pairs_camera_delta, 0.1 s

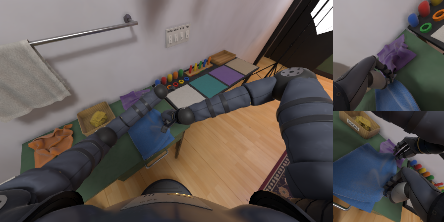R 2 79 641, -2 61 79, -61 -63 47, 0, tips 14 34 124, 21 50 126, 4 47 125, -13 47 122, -28 49 109. L -111 -37 730, -15 65 74, 60 66 -46, 0, tips 15 -40 125, 22 -52 126, 8 -52 127, -12 -47 122, -27 -49 109. Base. Head 0 52. Camera 1457, 0 -62 -79

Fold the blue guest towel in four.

R: position x=-11 y=-4 z=-22 rotation rx=-0.5 ry=-0.4 rz=+0.3 thumb thumb_x=+5 thumb_y=+34 thumb_z=-16 index index_x=-2 index_y=-21 index_z=-10 middle middle_x=+2 middle_y=-9 middle_z=-5 ring ring_x=+0 ring_y=+1 ring_z=+0 little little_x=+0 little_y=+0 little_z=+0 | L: position x=-13 y=-5 z=-21 rotation rx=+0.5 ry=+1.4 rz=+0.2 thumb thumb_x=+5 thumb_y=-36 thumb_z=-19 index index_x=-3 index_y=+20 index_z=-9 middle middle_x=-3 middle_y=+14 middle_z=-7 ring ring_x=+0 ring_y=+0 ring_z=+0 little little_x=+0 little_y=+0 little_z=+0 | base forward=+0 left=+0 turn_left=+0.0 | head pan=+0.1 tilt=+0.0
